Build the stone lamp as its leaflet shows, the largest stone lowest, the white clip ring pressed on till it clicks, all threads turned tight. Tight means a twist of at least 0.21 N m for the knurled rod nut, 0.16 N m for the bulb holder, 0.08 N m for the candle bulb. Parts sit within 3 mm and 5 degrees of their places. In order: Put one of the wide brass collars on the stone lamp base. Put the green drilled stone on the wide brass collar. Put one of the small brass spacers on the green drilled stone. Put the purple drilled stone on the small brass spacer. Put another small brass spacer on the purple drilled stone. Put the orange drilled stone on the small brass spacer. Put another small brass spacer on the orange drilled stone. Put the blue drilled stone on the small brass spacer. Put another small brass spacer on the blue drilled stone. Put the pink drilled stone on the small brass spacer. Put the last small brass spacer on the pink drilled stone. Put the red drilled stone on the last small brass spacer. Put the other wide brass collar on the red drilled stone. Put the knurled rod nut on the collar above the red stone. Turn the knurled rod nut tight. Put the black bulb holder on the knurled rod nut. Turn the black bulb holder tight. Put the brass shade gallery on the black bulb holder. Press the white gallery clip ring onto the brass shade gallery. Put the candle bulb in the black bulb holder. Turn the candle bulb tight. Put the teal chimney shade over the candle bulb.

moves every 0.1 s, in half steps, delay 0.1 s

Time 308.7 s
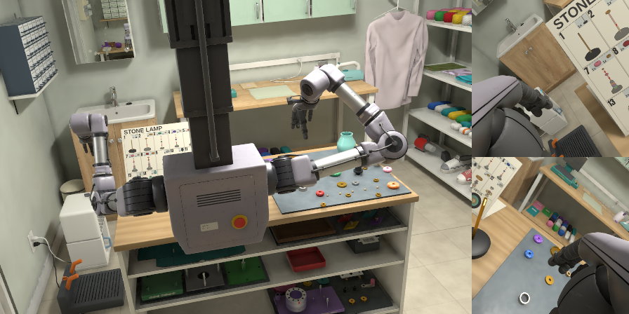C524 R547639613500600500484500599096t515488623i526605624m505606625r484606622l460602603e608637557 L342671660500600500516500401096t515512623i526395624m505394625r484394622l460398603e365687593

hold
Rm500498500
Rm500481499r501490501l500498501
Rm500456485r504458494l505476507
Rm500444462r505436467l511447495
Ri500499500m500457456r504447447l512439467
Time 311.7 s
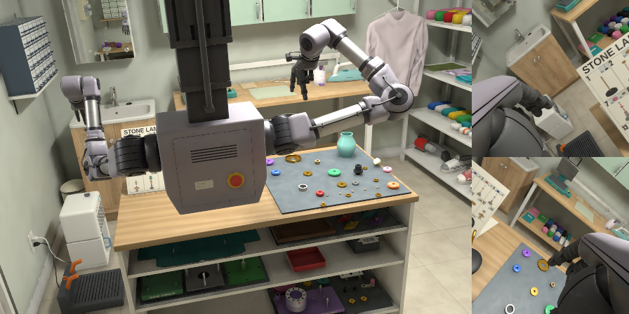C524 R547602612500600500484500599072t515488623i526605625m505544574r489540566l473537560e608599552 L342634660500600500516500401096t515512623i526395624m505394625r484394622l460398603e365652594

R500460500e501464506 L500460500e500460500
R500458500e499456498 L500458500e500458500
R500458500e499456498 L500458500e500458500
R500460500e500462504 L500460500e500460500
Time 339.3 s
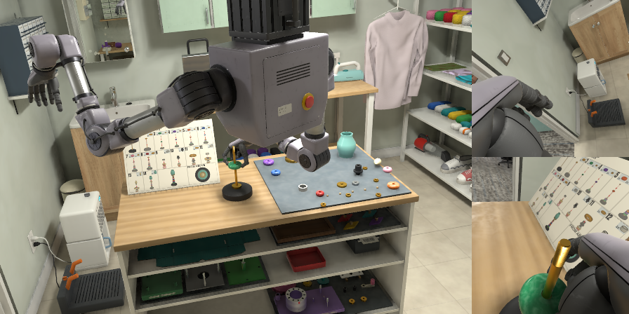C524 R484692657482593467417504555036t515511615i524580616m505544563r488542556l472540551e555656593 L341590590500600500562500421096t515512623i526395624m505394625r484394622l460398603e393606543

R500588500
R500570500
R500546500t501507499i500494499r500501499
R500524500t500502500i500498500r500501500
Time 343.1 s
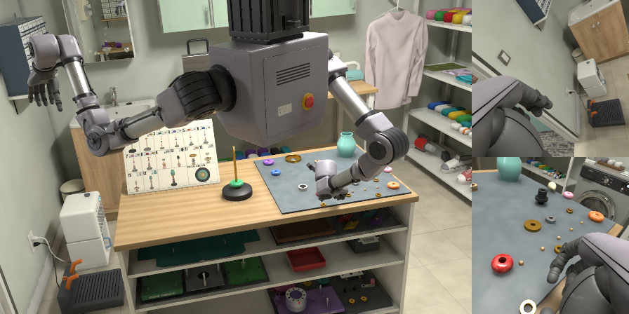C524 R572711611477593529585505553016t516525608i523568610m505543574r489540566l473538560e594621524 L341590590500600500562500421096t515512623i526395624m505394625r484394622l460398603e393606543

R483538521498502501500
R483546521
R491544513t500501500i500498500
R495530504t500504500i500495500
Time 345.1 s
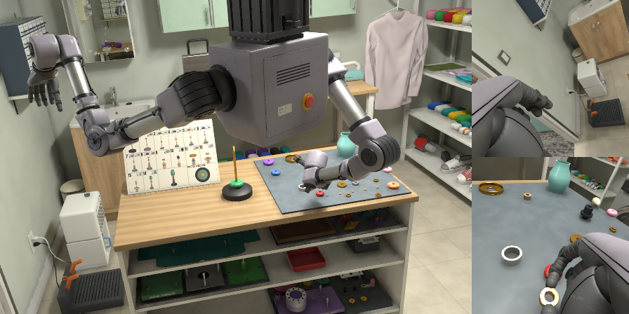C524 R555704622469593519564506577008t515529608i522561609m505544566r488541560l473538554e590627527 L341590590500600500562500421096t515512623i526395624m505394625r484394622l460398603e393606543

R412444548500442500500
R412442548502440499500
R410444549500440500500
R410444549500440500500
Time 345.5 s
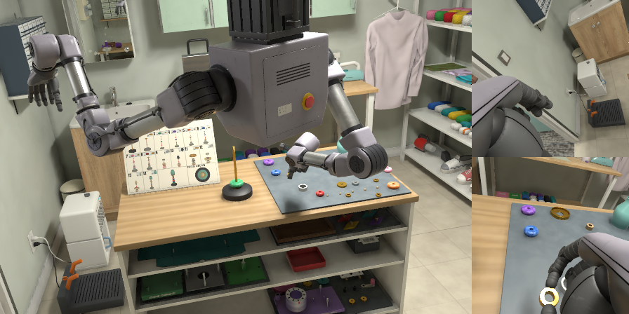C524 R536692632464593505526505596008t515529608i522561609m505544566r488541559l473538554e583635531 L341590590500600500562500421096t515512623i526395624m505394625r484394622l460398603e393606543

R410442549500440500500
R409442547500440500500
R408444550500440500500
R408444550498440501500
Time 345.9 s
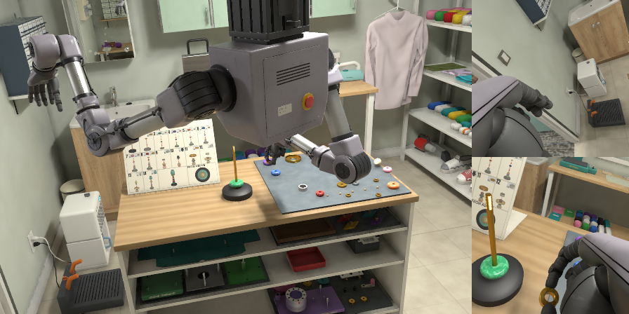C524 R514679643465593488478504597008t515529608i522561609m505544566r488541559l473538554e575650555 L341590590500600500562500421096t515512623i526395624m505394625r484394622l460398603e393606543

R410444549498440501500
R412446548499440498500
R412446548499442498500
R417450545498446501500
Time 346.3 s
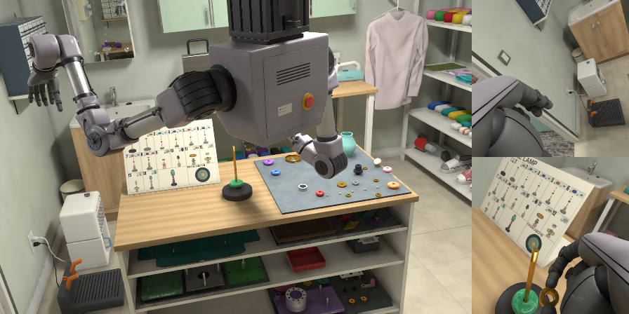C524 R497669651473593476442505582008t515529608i522561609m505544566r488541559l473538554e566656577 L341590590500600500562500421096t515512623i526395624m505394625r484394622l460398603e393606543

R442468532498458501500
R462486518499472498500
R475508507499486498500
R480522500
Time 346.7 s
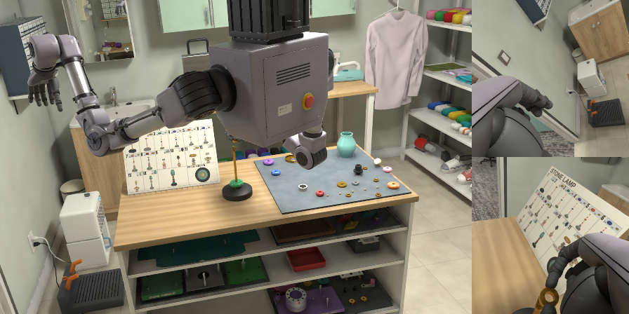C524 R485662656481593469422505563008t515529608i522561609m505544566r488541559l473538554e553655597 L341590590500600500562500421096t515512623i526395624m505394625r484394622l460398603e393606543

R490520498
hold
hold
hold
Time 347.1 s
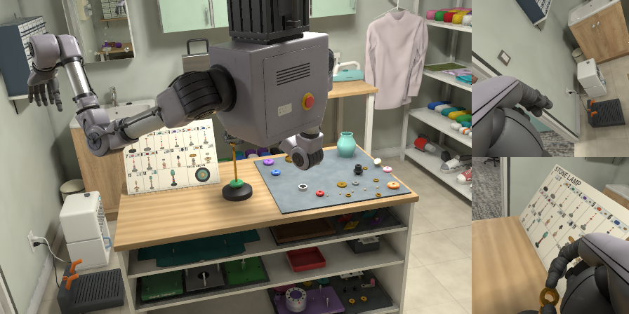C524 R484666656481593468422505562008t515529608i522561609m505544566r488541559l473538554e550656595 L341590590500600500562500421096t515512623i526395624m505394625r484394622l460398603e393606543

R500504500501500497500
R500506500500498496500
R499510498
R500512500
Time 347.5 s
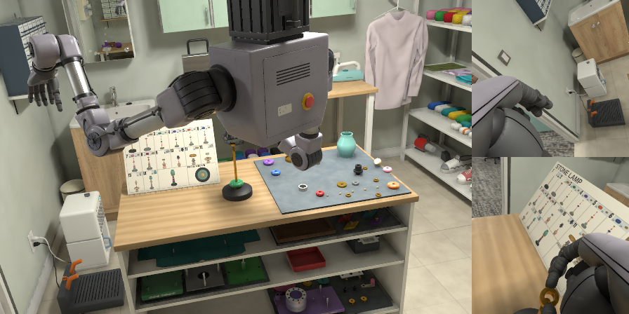C524 R484666656483593468421507562008t515529608i522561609m505544566r488541559l473538554e549656595 L341590590500600500562500421096t515512623i526395624m505394625r484394622l460398603e393606543

R500512500
R500508500
hold
hold
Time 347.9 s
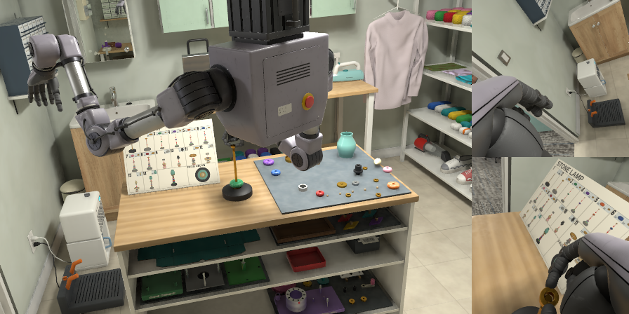C524 R484669656483593468421507561008t515529608i522561609m505544566r488541559l473538554e549656594 L341590590500600500562500421096t515512623i526395624m505394625r484394622l460398603e393606543

hold
R500528500502500499500
R500558500
R502578499500502500500
R501584502501502502500
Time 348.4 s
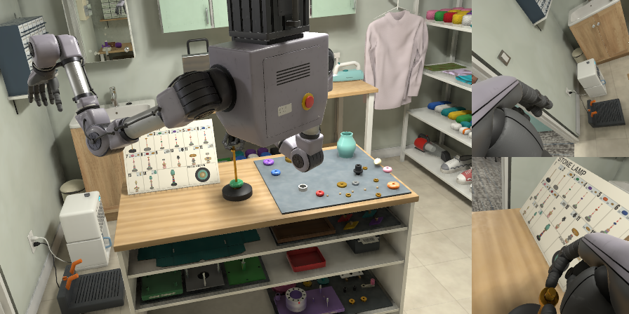C524 R484675656484594469421507561008t515529608i522561609m505544566r488541559l473538554e550656592 L341590590500600500562500421096t515512623i526395624m505394625r484394622l460398603e393606543

R500590500
R500590500501500502500
R502588499499500503500
R502582499
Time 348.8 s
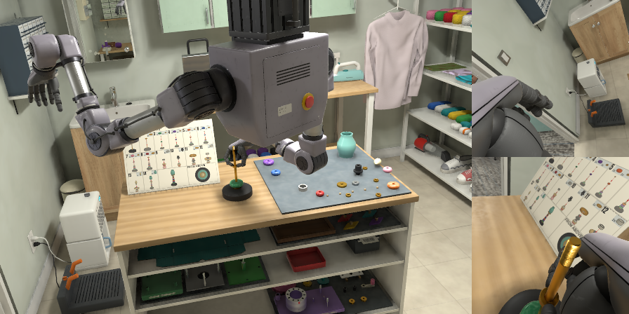C524 R484694656483593468422506562008t515529608i522561609m505544566r488541559l473538554e552657588 L341590590500600500562500421096t515512623i526395624m505394625r484394622l460398603e393606543

R500564500501502502500
R500542500t502502499
R501522502t501501500i500499500
R500510500t500499500i500501500
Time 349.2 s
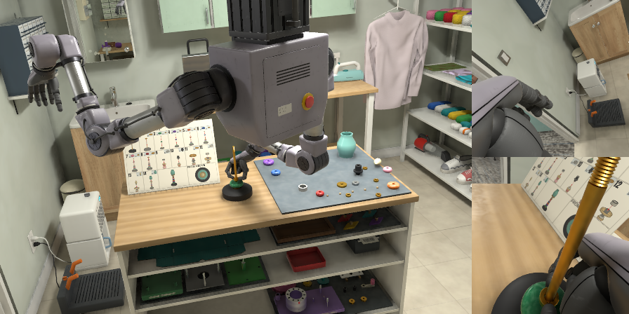C524 R484707656481593468422505562008t515529608i522561609m505544566r488541559l473538554e553657588 L341590590500600500562500421096t515512623i526395624m505394625r484394622l460398603e393606543

hold
Rt499499500i500501500
Rt499499500i500501500
Rt499496500i500503500
Rt500495501i501504500
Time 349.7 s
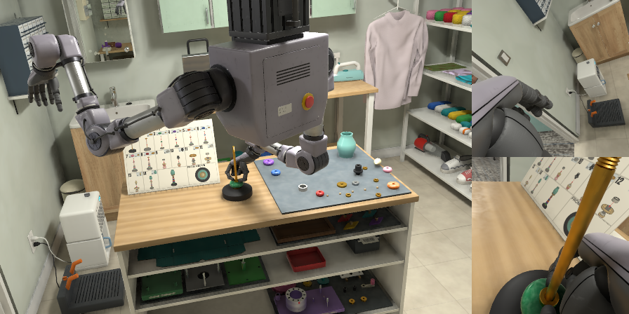C524 R484709656481593468422505562011t515527608i522563610m505544566r488541559l473538554e553657588 L341590590500600500562500421096t515512623i526395624m505394625r484394622l460398603e393606543

Rt500495500
R505496506
R512490521t500498500
R524484542500502500500t500497500i500504500m500500503r500500502l500500502
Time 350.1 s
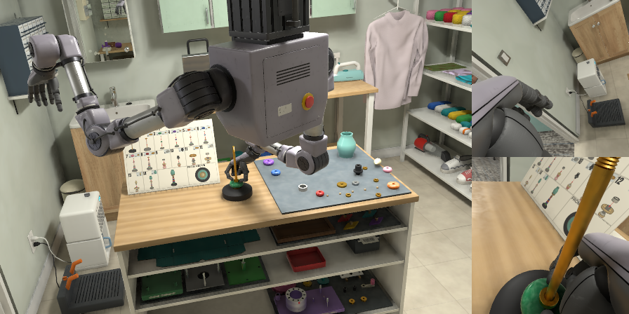C524 R484708657481593468422505562018t515522608i523566610m505544566r488541559l473538554e553657588 L341590590500600500562500421096t515512623i526395624m505394625r484394622l460398603e393606543

R535484561501508502500t501495500i501508500m500500505r500499504l500499504
R547488577501518502500t500492502i501511500m500500506r500499505l500499504
R556498591500528500500t500491506i501511505m500500505r500499504l500499503
R562504599500534500500t500489511i501508508r500500503l500500502
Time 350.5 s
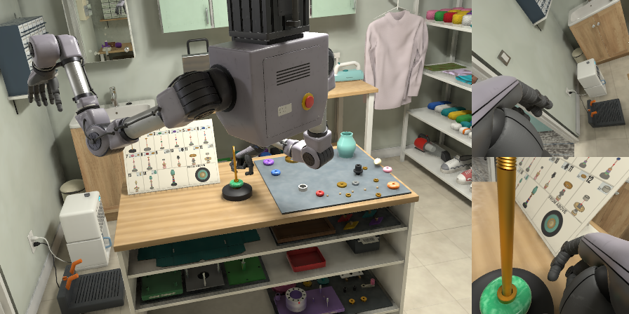C524 R491706669479593470426505567026t515517608i523574610m505543571r489540563l473538557e560655598 L341590590500600500562500421096t515512623i526395624m505394625r484394622l460398603e393606543

R564506605502538499500t500494508i500508509
R567506606502540499500
R565506606503540501500t500500501
R564506605503540501500
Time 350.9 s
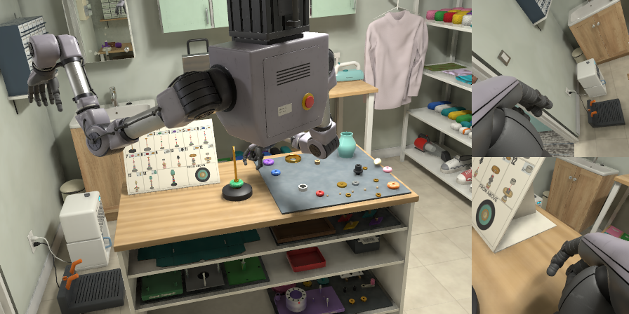C524 R504707691471593476447505584041t515508618i524585619m505543574r489540566l473538559e567651610 L341590590500600500562500421096t515512623i526395624m505394625r484394622l460398603e393606543

R565506606502540499500
R564506603502538499500
R559506594502536499500
R550506578502530499500
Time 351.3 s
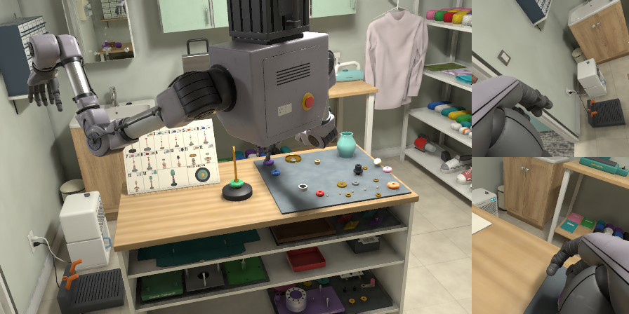C524 R518708714465593486472505596041t515508619i524585620m505543574r489540566l473538559e568645622 L341590590500600500562500421096t515512623i526395624m505394625r484394622l460398603e393606543

R533506557502522499500
R521504535502514499500
R509502514
R502502504501502497500
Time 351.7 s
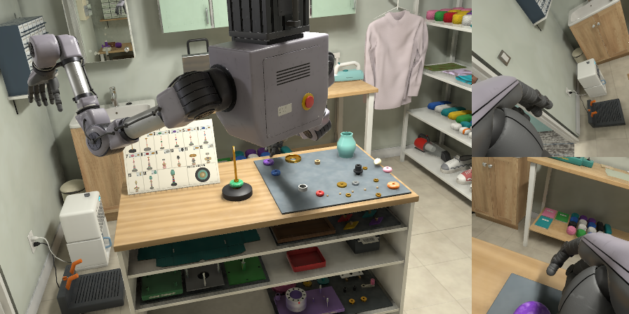C524 R526709727463593492489504599041t515508619i524585620m505543574r489540566l473538559e564641630 L341590590500600500562500421096t515512623i526395624m505394625r484394622l460398603e393606543

hold
hold
R497510488
R494520478501500502500
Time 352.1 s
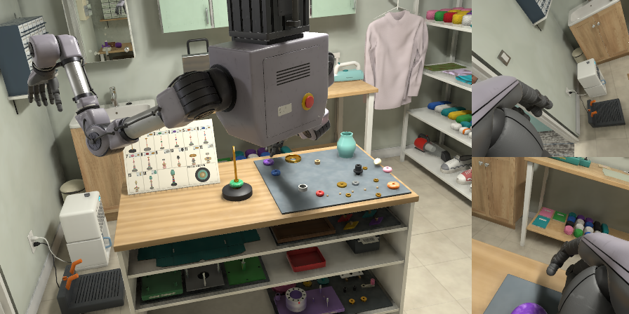C524 R526709727464593493490504599041t515508619i524585620m505543574r489540566l473538559e563641630 L341590590500600500562500421096t515512623i526395624m505394625r484394622l460398603e393606543

R493532475
R495536480
R494536487
R496534495t500501498i500498498
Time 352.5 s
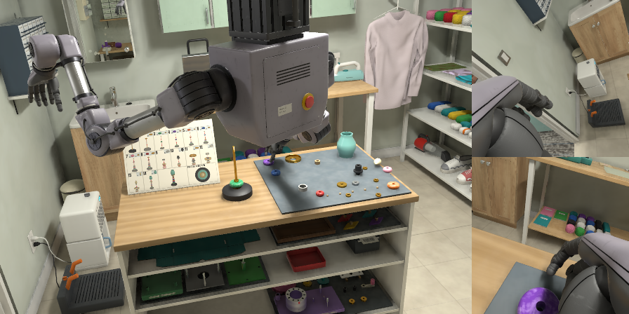C524 R525715723463593493490503599041t515508619i524585620m505543574r489540566l473538559e563643627 L341590590500600500562500421096t515512623i526395624m505394625r484394622l460398603e393606543

R496524500t501504493i500495493
R498516501i500495493
R500512500t500505493i500496493
R500508500t500505495i500495495
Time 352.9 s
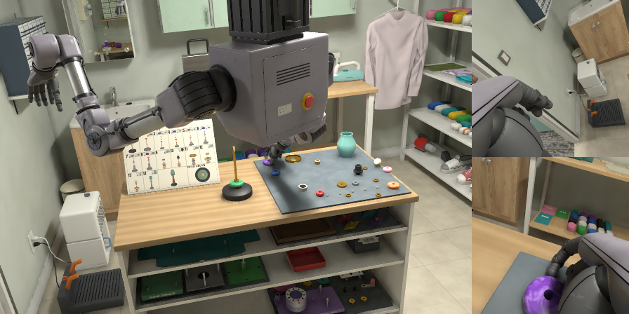C524 R524720722463593493490503599035t516512613i524580614m505543574r489540566l473538559e559643628 L341590590500600500562500421096t515512623i526395624m505394625r484394622l460398603e393606543

Rt499500500i500495497
Rt500502500i500498500
Rt500505500i500496500m500500499r500500499l500500499
Rt500509499i499494500m500500497r500500497l500500497
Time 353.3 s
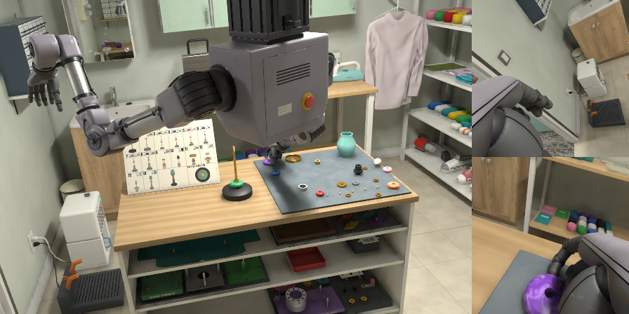C524 R524721723463593493490503599033t516513611i524578610m505543573r489540566l473538559e558642628 L341590590500600500562500421096t515512623i526395624m505394625r484394622l460398603e393606543

R502500499i499493499
R502482499t500509499m500500497r500500497
R498460496m500500497r500500497l500500498
R491438485500494500500m500500497l500500498
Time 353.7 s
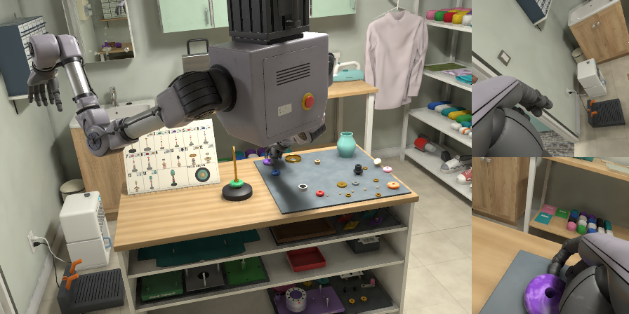C524 R524720722463593493490503599032t515514611i524578611m505543570r489540563l473538556e560643628 L341590590500600500562500421096t515512623i526395624m505394625r484394622l460398603e393606543

R478426466500486500500m500500497r500500497l500500498
R466418447498478501500m500500497r500501497l500501498
R455416433499472503500
R451416424499470503500t502507499i499492498m500500497r500501497l500501498
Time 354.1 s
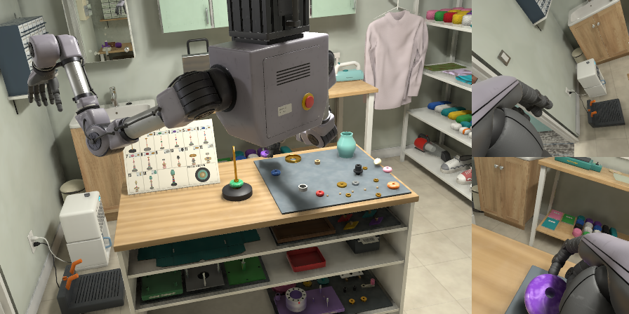C524 R520705716464593490481503598031t514515611i524578611m505544566r489540559l473538554e569646620 L341590590500600500562500421096t515512623i526395624m505394625r484394622l460398603e393606543

R449418420498468501500
R447418419498466501500
R444422418496466502500m500501499r500501499l500501499
R445426415496464502500
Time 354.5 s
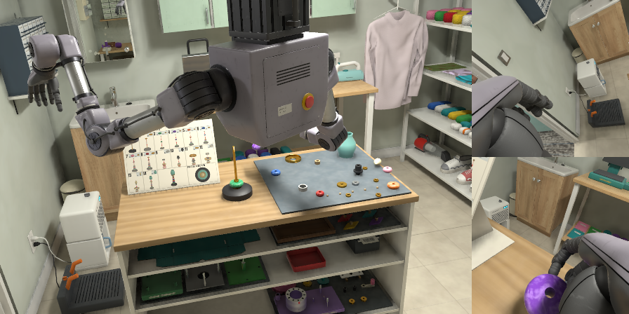C524 R510688699467593483460503592032t515514611i524578611m505544563r488541557l473539552e576647614 L341590590500600500562500421096t515512623i526395624m505394625r484394622l460398603e393606543

R445430415497464504500
R442434410499462503500
R439438407498462501500
R439442412496464502500
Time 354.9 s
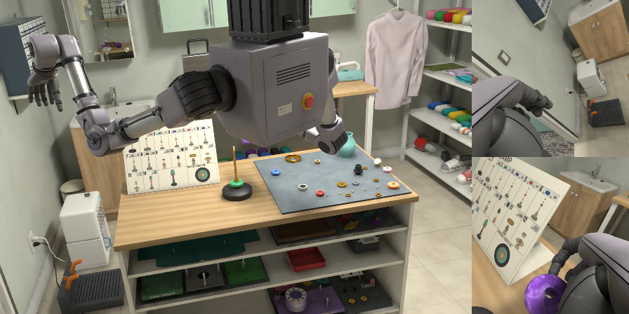C524 R498673680472593475438503579032t515514611i524578611m505545563r488542556l472540551e574649610 L341590590500600500562500421096t515512623i526395624m505394625r484394622l460398603e393606543

R440446413496464502500
R453464429498468501500
R463482444498474501500
R474504464498486501500
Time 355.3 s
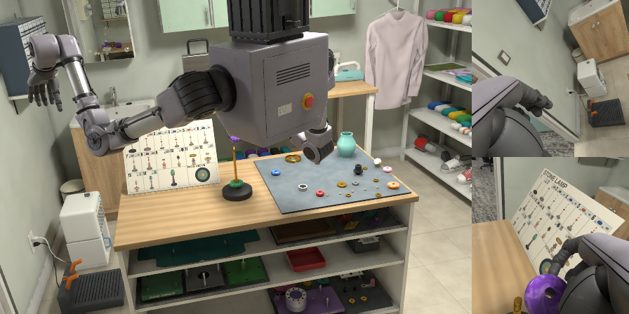C524 R487662662479592468421503561032t515514611i524578611m505545563r488542556l472540551e560653604 L341590590500600500562500421096t515512623i526395624m505394625r484394622l460398603e393606543

R483518477
R494516487
R498504496
hold
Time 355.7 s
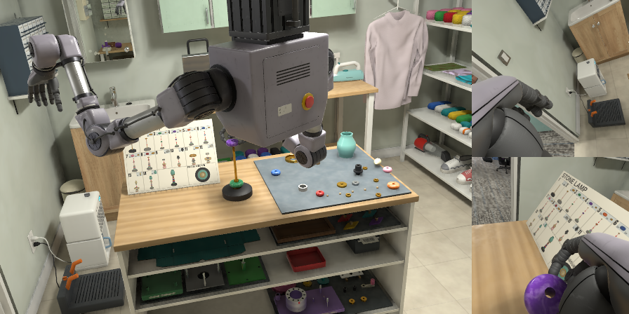C524 R484665656480592466418503557032t515514611i524578611m505545563r488542556l472540551e553655599 L341590590500600500562500421096t515512623i526395624m505394625r484394622l460398603e393606543

hold
R501504502499498498500
R503508501498498496500
R500510500
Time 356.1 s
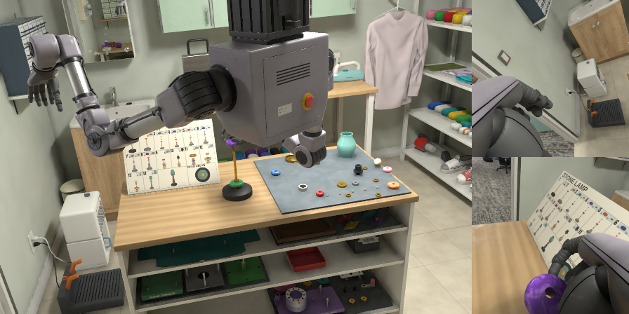C524 R484665656481592466417504556032t515514611i524578611m505545563r488542556l472540551e553655599 L341590590500600500562500421096t515512623i526395624m505394625r484394622l460398603e393606543

R500512500
R500510500502500499500
R502508499
R499506498
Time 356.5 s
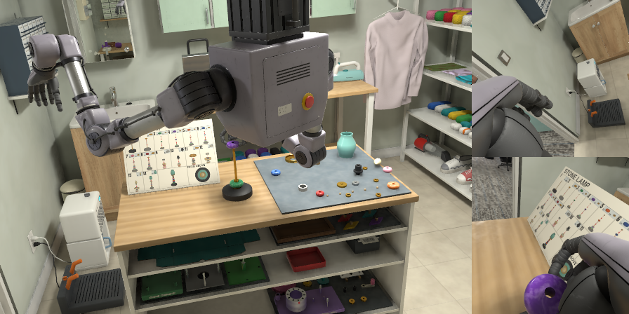C524 R484667656482592466417505556032t516514611i524578611m505545563r488542556l472540551e553655598 L341590590500600500562500421096t515512623i526395624m505394625r484394622l460398603e393606543

hold
hold
hold
R500534500
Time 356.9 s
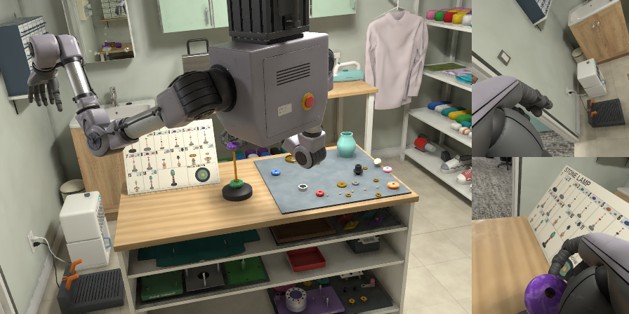C524 R484668656483592466417505556032t515514611i524578611m505545563r488542556l472540551e553655598 L341590590500600500562500421096t515512623i526395624m505394625r484394622l460398603e393606543

R500572500
R500598500501500502500
R501602502
R500608500503500501500
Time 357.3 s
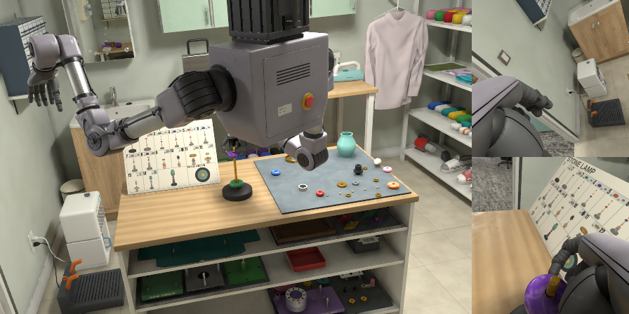C524 R484680656482592466417505556032t515514611i524577611m505545563r488542556l472540551e554656594 L341590590500600500562500421096t515512623i526395624m505394625r484394622l460398603e393606543

R500602500
R500582500
R500558500t501507499i499495499r500501500
R500532500t501502500i500498500r500501500
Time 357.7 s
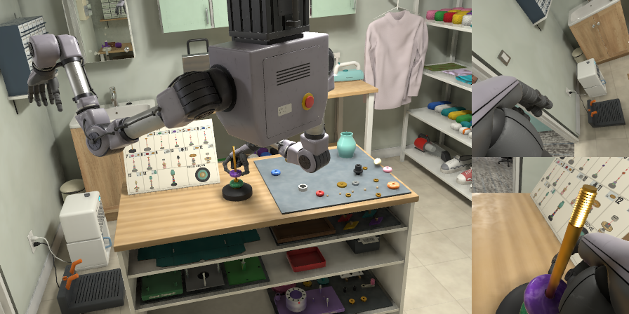C524 R484703656482592466417504555032t515514611i524577611m505545563r488542556l472540551e554656591 L341590590500600500562500421096t515512623i526395624m505394625r484394622l460398603e393606543

R500512500t500500501i500500501r500499500
Rt500499501i500501501r500499500
Rt500499502i500501502
Rt500499502i500501502
Rt500498505i500503505
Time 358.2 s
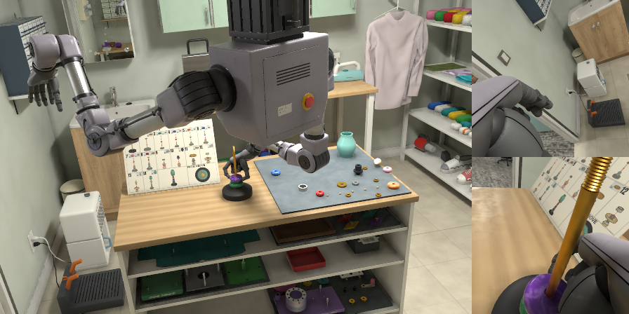C524 R484706656482593467417504556036t515511613i524579613m505545563r488542556l472540551e554656591 L341590590500600500562500421096t515512623i526395624m505394625r484394622l460398603e393606543

Rt500497505i500503505
Rm500499502r500500502l500499502
R503496507t500499501i500501502m500499506r500499505l500499504
R512490525m500498507r500499505l501498505
R524484537502504499500t500504495i500498496m500500509r500498508l500499506
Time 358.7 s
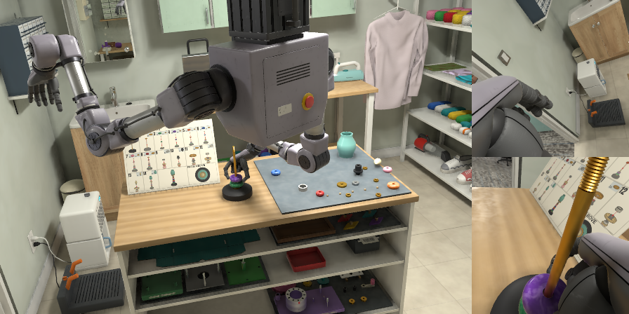C524 R484705657482592467417504556039t515509617i524583619m505543567r488541559l473539554e555656591 L341590590500600500562500421096t515512623i526395624m505394625r484394622l460398603e393606543

R539484537502512499500t500507491i500494491r500499506
R558490519500524500500t500509492i499492492m500501504l500500503
R581500493500542500500t500510495i499491495
R595506471500556500500t500505500i500501500
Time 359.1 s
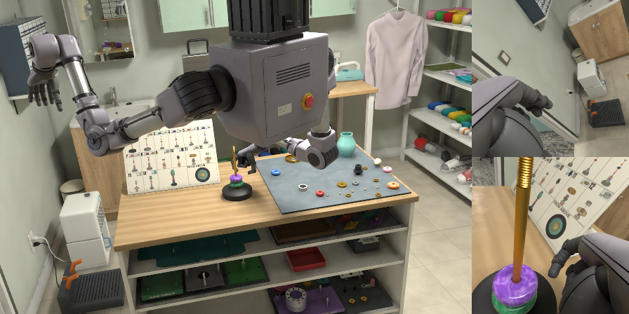C524 R494702664478593470425504566028t515517609i524576610m505544574r489540566l473538559e563655595 L341590590500600500562500421096t515512623i526395624m505394625r484394622l460398603e393606543

R600508460498562501500t500504499i499496499m500500499r500500499l500500499
R602506459500564500500m500500501r500500501l500499500
R602508459500562500500t500503499i499494499m500500501r500500501l500499500
R600508460500562500500t500499500i500499500m500500501r500500501l500500501
